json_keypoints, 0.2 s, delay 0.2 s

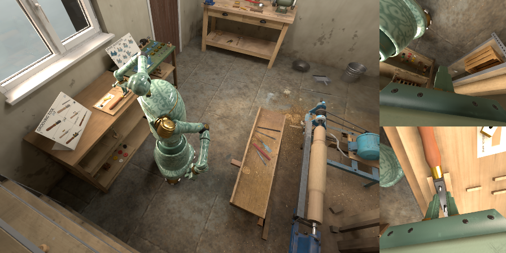R 212 -601 818, -1 0 -100, 59 -81 0, 17. L 67 456 747, 45 -25 -86, 51 86 1, 0. Base. Camera 294 927 2059, -29 -53 -80, -88 48 0
{"right": {"points": [213.0, -601.5, 937.9, 201.3, -586.5, 818.0, 223.2, -616.4, 817.8]}, "left": {"points": [13.5, 486.3, 850.2, 72.1, 464.5, 747.3, 61.9, 447.3, 747.1]}, "base": [0.0, 0.0, 0.000]}

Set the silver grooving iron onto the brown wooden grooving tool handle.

{"right": {"points": [212.9, -601.6, 935.5, 197.8, -581.7, 815.6, 226.8, -621.4, 815.5]}, "left": {"points": [13.6, 486.1, 850.3, 72.1, 464.3, 747.4, 61.9, 447.1, 747.2]}, "base": [0.2, 0.0, 0.000]}
